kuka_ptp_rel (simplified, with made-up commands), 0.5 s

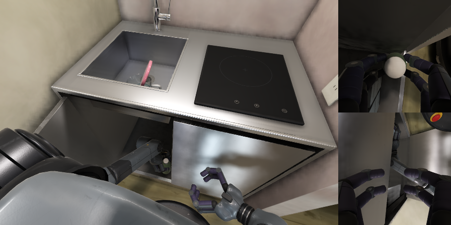R joints -18 61 -45 137 59 -17 -138, 334 26 566, 24 87 -43, -97 22 -11, 42, tips 22 -31 156, 22 30 156, -22 30 155, -22 -30 156. L joints -5 19 -16 71 46 -52 14, 455 248 197, 13 -39 -91, -94 -33 0, 40, tips 22 30 175, 22 -29 175, -22 -31 175, -22 31 175. Torso joints 422. Camera 117 36 1238, 55 30 -78, 48 -88 0

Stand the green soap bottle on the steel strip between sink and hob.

R: PTP_REL {A1 0.02, A2 0.03, A3 -0.02, A4 0.00, A5 0.06, A6 0.03, A7 -0.04}
R: GRIP(42.5)
L: PTP_REL {A1 -19.90, A2 -3.08, A3 7.75, A4 25.32, A5 -17.64, A6 -1.12, A7 26.76}
L: GRIP(25.3)
